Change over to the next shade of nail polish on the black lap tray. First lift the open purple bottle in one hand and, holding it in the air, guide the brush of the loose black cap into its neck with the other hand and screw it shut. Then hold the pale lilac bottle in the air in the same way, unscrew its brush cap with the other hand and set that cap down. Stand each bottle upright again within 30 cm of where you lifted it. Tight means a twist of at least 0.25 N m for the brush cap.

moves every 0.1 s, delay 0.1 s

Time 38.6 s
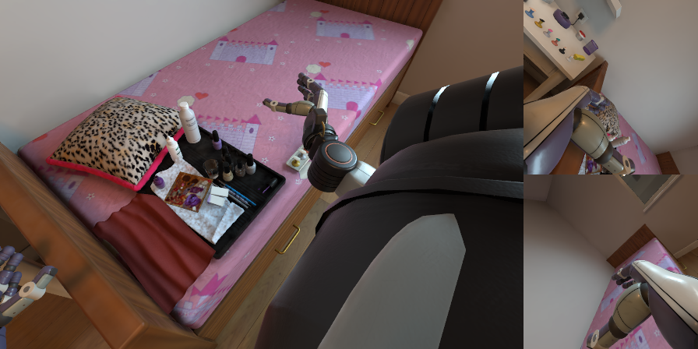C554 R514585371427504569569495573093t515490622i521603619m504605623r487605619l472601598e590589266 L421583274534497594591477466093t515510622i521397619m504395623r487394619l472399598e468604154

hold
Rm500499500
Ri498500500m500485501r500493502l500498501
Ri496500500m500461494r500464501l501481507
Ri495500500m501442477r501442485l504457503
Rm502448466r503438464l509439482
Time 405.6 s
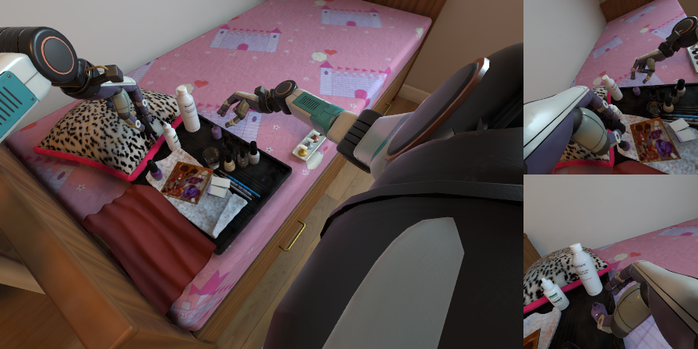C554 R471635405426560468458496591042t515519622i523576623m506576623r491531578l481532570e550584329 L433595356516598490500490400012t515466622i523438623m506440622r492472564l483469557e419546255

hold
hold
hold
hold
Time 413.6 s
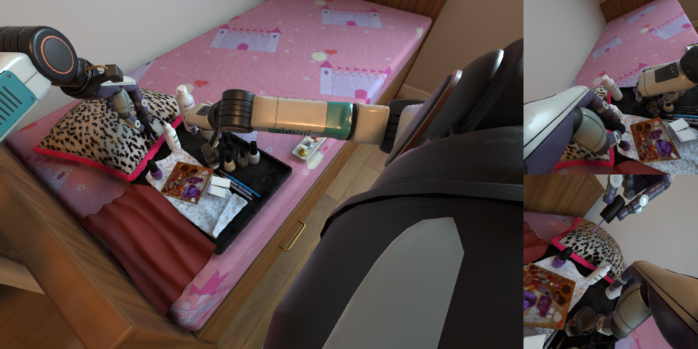C554 R459622369491596527419477555027t515516622i515579623m506537587r491531579l482532571e565577330 L433595356516598490500490400013t514467622i524439623m506440622r492472564l483469557e418546255

R493503479513494489500
R493504479513495488500e485511497
R493504478513495489500
R493504479513495489500
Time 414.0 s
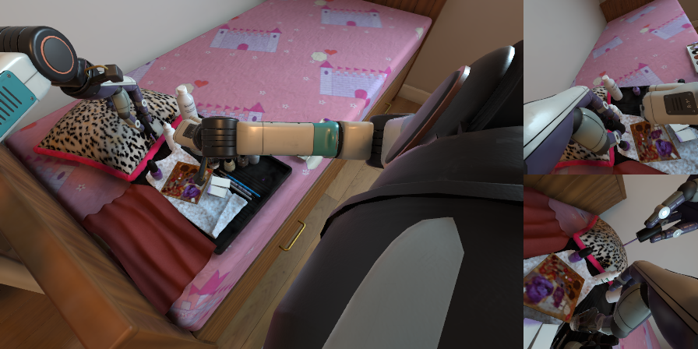C554 R457624361504589545412482543026t515516622i515579623m506537587r491531578l482532571e559582328 L433595356516598490500490400013t514467622i524439623m506440622r492472564l483469557e418546255

R493504479513495489500 Lt504485494m500505498
R493505479513495488500
R494505479513494488500
R494505479512494489500
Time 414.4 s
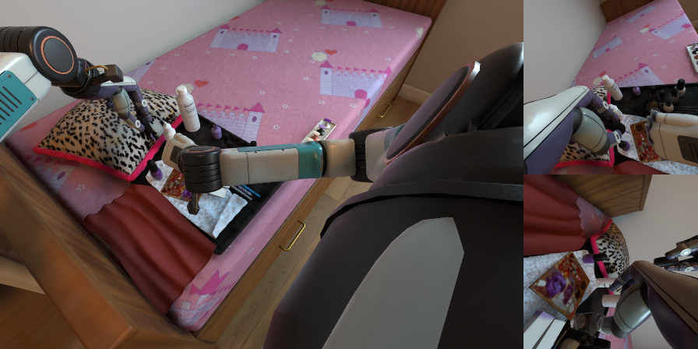C554 R454625352514576563406490533026t515516622i515579623m506537587r491531578l482532571e552588325 L433595356516598490500490400013t515467622i524439623m506440622r492472564l483469557e419546255

R493504479513495489500
R493502480513495489500
R492500482513495490500
R490494487515495491500
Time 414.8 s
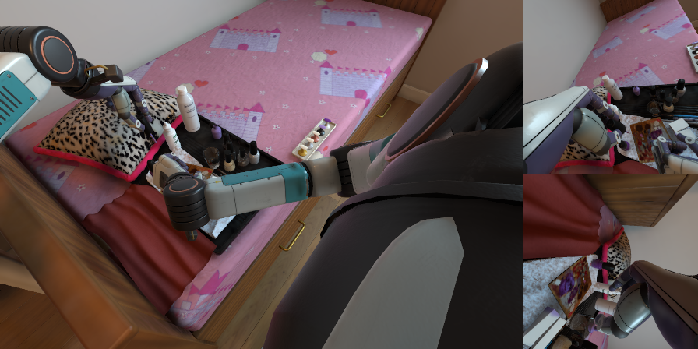C554 R451626343520559578403501524026t515516622i515579623m506537587r491531578l482532571e545594321 L433595356516598490500490400013t515467622i524439623m506440622r492472564l483469557e419546255

R488488490515495492500e482502499
R485483495515495493500
R484478499516495494500
R483475500517494495500
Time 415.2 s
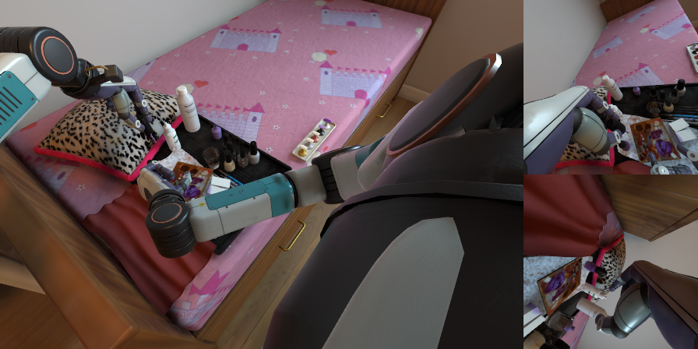C554 R446621340520537591402509518026t515516622i515579623m506537587r491531578l482532571e537595320 L433595356516598490500490400013t515467622i524439623m506440622r492472564l483469557e419546255

R482474501517494496500
R483474502516495496500 Lt502486495i498510497
R483475502515495496500
R485478502513496496500
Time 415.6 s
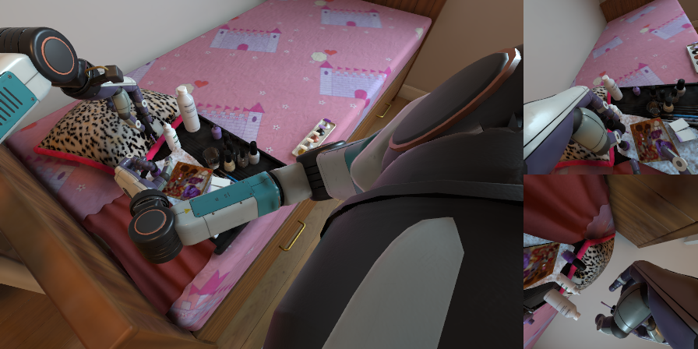C554 R438609340513511598401512512026t515516622i515579623m506537587r491531578l482532571e530594321 L433595356516598490500490400013t515467622i524439623m506440622r492472564l483469557e419546255

R489483502511497497500
R494490501506498498500
hold
hold
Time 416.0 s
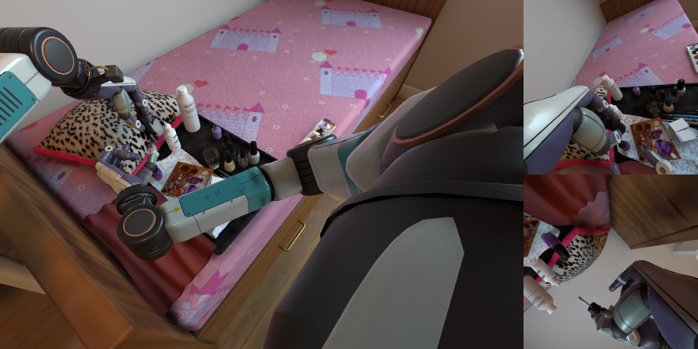C554 R432601341509495599402515510026t515516622i515579623m506537587r491531578l482532571e526592323 L433595356516598490500490400013t515467622i524439623m506440622r492472564l483469557e419546255

hold
hold
hold
hold
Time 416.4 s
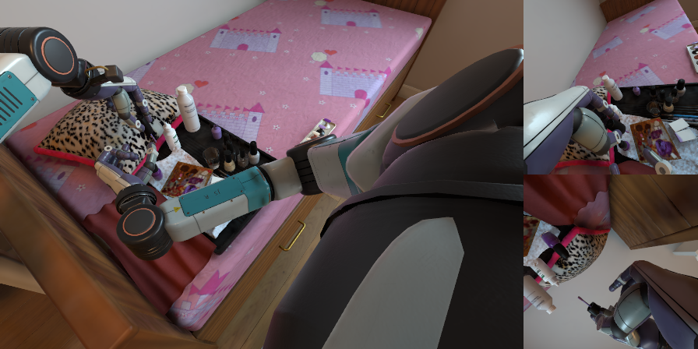C554 R432601341509495600402515509026t515516622i515579623m506537587r491531578l482532571e526592323 L433595356516598490500490400013t515467622i524439623m506440622r492472564l483469557e419546255

hold
hold
hold
hold
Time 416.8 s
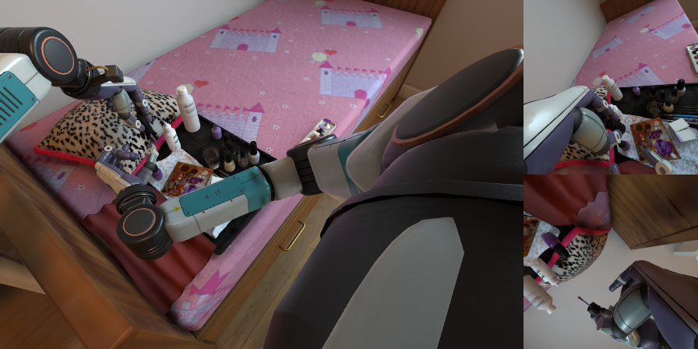C554 R432601341509495600402515509026t515516622i515579623m506537587r491531578l482532571e526592323 L433595356516598490500490400013t515467622i524439623m506440622r492472564l483469557e419546255

hold
hold
hold
hold
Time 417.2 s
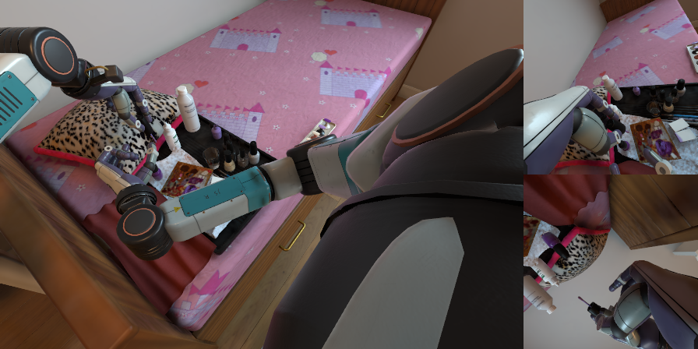C554 R432601341509495600402515509026t515516622i515579623m506537587r491531578l482532571e526592323 L433595356516598490500490400013t515467622i524439623m506440622r492472564l483469557e419546255

hold
hold
hold
R503500508501499499500t500502500i500498500e504494507
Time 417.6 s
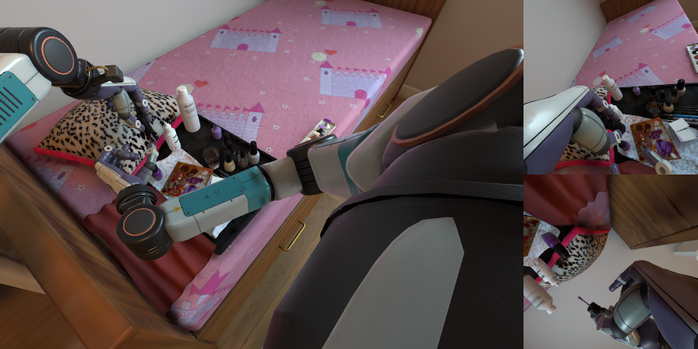C554 R432601341509495600402515509026t515516622i515579623m506537587r491531578l482532571e526592323 L433595356516598490500490400013t515467622i524439623m506440622r492472564l483469557e419546255

R505500517502499499500t500504500i500496500e508491512
R505500520502499499500
R503499519i500495500
R502498519
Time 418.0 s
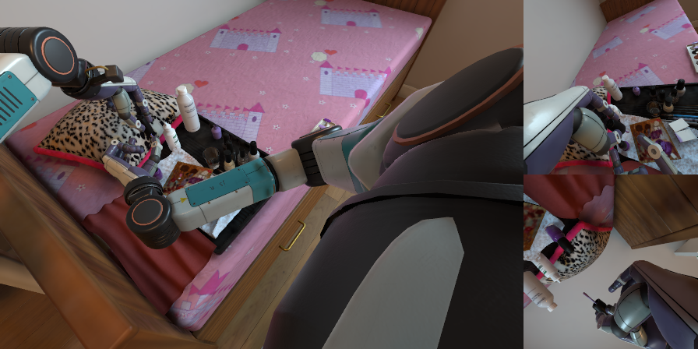C554 R434601347507493599402516508022t515519622i515576623m506537587r491531578l482532571e529589327 L433595356516598490500490400013t515467622i524439623m506440622r492472564l483469557e419546254

R502498516500500499500t500503500
R501499510t500504499i500495499m500499500l501500500
Rt501512497i502487498m500498497r500499496l501500497
Rt500501500i500501500m500499500r500500499l500501500
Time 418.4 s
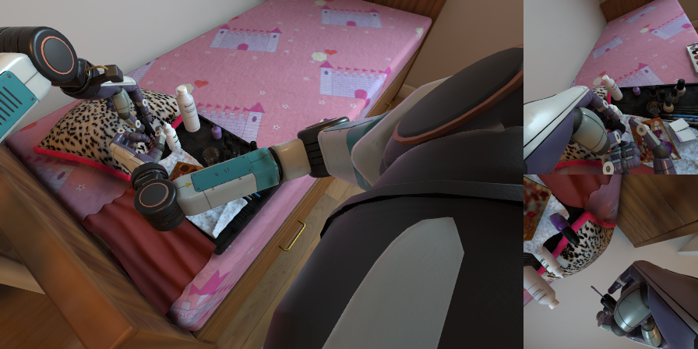C554 R434601354507492599402517508017t515522622i515571623m506537587r491531578l482532571e531587329 L433595356516598490500490400013t515467622i524439623m506440622r492472564l483469557e419546254

Rt500504500i500497500m500500499r500500499l500501500
Rt499495502i498508501m500501502r500500501l500500502
Ri499504501m500501501r500500501
Rt499500500i500502500
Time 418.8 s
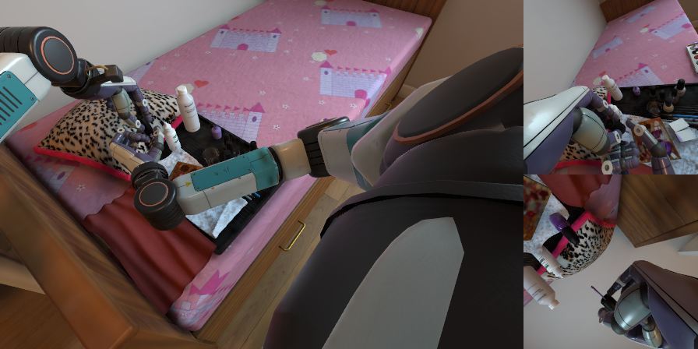C554 R434601354507492599402517508010t515526622i515568623m506536586r492531577l482533570e531587329 L433595356516598490500490400013t515467622i524439623m506440622r492472564l483469557e419546255

Rt500505500i501495500
Rt500507500i501492500
Ri500495500
Rt500505500i500496500
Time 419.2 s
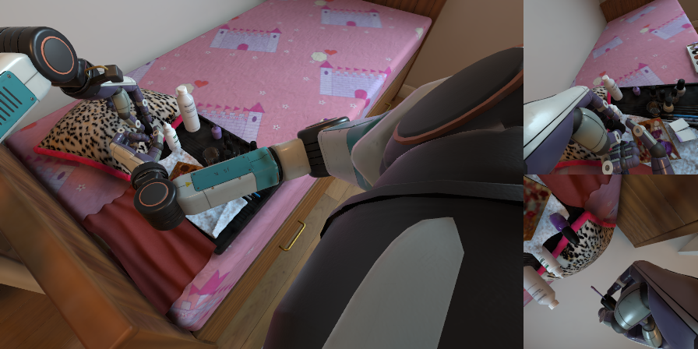C554 R434601354507492599402517508009t515528622i516567623m506537587r492531578l482532570e531587329 L433595356516598490500490400013t515467622i524439623m506440622r492472564l483469557e419546255

Rt500505500i499500500 Lt501486495m500504499
Rt500505500
Rt500503498i500495499r500500499
Rt501510496i502485497m500499497r500499497l501500498
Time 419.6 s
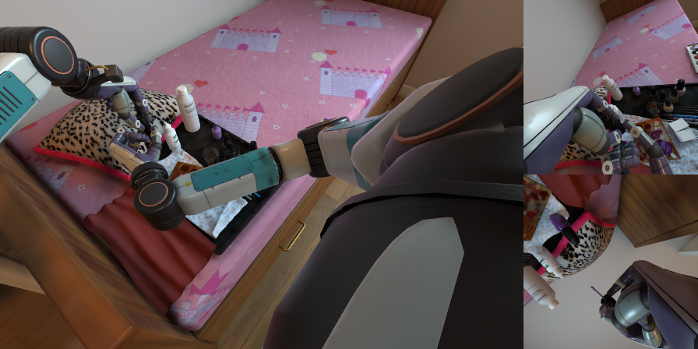C554 R434601354507492599402517508004t515533623i515566623m506537587r492531578l482532570e531587329 L433595356516598490500490400013t515467622i524439623m507439622r492472564l483469557e419546255

Rt502518492i504477494m500498496r500499496l502499496
Rt503521491i504476493m500498496r500499496
Rt503523491m500498496r500499496l502499496
Rt503524490m500498496r500499496l501499496
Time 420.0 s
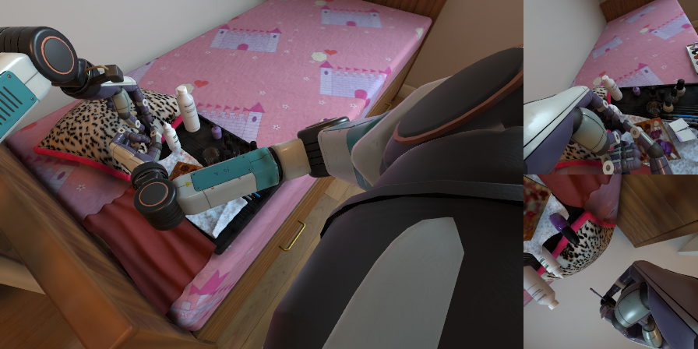C554 R434601354507492599402517508001t515532622i517561622m506535583r492530575l483531567e531587329 L433595356516598490500490400013t514467622i524439622m507439623r492472564l483469557e419546255

Rm500499496r500499496l501499496 Lt503486495m499506497
Rm500499496r500499496l501499496
Rm501499496r500499496l501500497
Rt504524490m501499496r500499496l501500497
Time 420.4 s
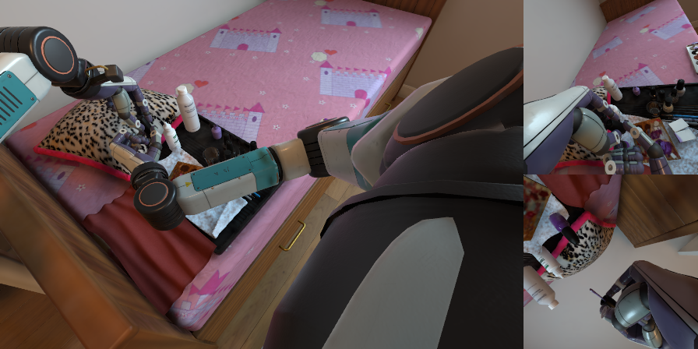C554 R434601354507492599402517508000t514532622i516561622m506533579r492529571l484530562e531587329 L433595356516598490500490400012t514467622i524439622m506440622r492472564l483469557e419546255

Rm500499496r500499496
Rm500499496r500499496l500501498 Lt503485495i498511497
Lt503482493i497512496m500507497
Rm500500497r500500497l500501499 Lt503480492i497514496m500508497
